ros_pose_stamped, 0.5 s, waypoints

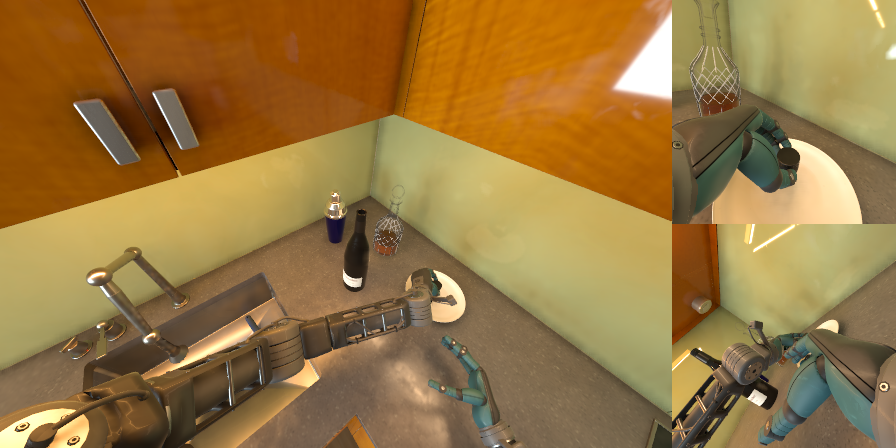R 509 -60 115, -2 100 -1, 100 2 0, 96, tips 15 -12 123, 21 106 124, 4 107 125, -13 107 122. L 747 24 56, 52 -42 -75, -73 -67 -13, 27, tips 15 -26 124, 24 -69 125, 6 -67 125, -10 -43 55. Base. Camera 225 50 742, 57 44 -70, 61 -79 0
right_pose: {position: {x: 0.5085, y: -0.0602, z: 0.1151}, orientation: {x: -0.496, y: -0.508, z: -0.492, w: 0.504}}
right_gripper: {position: 0.0960}
right_thumb: {thumb_x: 0.0153, thumb_y: -0.0122, thumb_z: 0.1225}
right_index: {index_x: 0.0209, index_y: 0.1059, index_z: 0.1241}
right_middle: {middle_x: 0.0037, middle_y: 0.1066, middle_z: 0.1250}
right_ring: {ring_x: -0.0129, ring_y: 0.1066, ring_z: 0.1220}
left_pose: {position: {x: 0.7471, y: 0.0245, z: 0.0560}, orientation: {x: 0.846, y: -0.396, z: 0.346, w: 0.084}}
left_gripper: {position: 0.0271}
left_thumb: {thumb_x: 0.0148, thumb_y: -0.0262, thumb_z: 0.1238}
left_index: {index_x: 0.0240, index_y: -0.0695, index_z: 0.1252}
left_middle: {middle_x: 0.0055, middle_y: -0.0672, middle_z: 0.1249}
left_ring: {ring_x: -0.0100, ring_y: -0.0432, ring_z: 0.0553}
base: {forward: 0.0000, left: 0.0000, turn_left: 0.000}

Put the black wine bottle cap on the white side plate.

right_pose: {position: {x: 0.5004, y: -0.0791, z: 0.1151}, orientation: {x: -0.497, y: -0.505, z: -0.496, w: 0.502}}
right_thumb: {thumb_x: 0.0151, thumb_y: -0.0131, thumb_z: 0.1225}
right_index: {index_x: 0.0209, index_y: 0.1060, index_z: 0.1238}
right_middle: {middle_x: 0.0037, middle_y: 0.1064, middle_z: 0.1258}
right_ring: {ring_x: -0.0128, ring_y: 0.1057, ring_z: 0.1221}
left_pose: {position: {x: 0.7420, y: 0.0180, z: 0.0260}, orientation: {x: 0.847, y: -0.395, z: 0.347, w: 0.084}}
left_gripper: {position: 0.0116}
left_thumb: {thumb_x: 0.0164, thumb_y: -0.0451, thumb_z: 0.1178}
left_index: {index_x: 0.0224, index_y: -0.0589, index_z: 0.1224}
left_middle: {middle_x: 0.0058, middle_y: -0.0587, middle_z: 0.1220}
base: {forward: -0.0002, left: 0.0000, turn_left: 0.000}
